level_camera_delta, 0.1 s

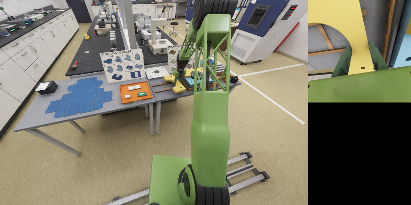R 238 649 840, 0 100 0, 93 0 36, 46. Base. Head 5 49. Camera 704, 0 75 66, 100 0 0

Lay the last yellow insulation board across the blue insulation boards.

R501450500500500500490 B500500500
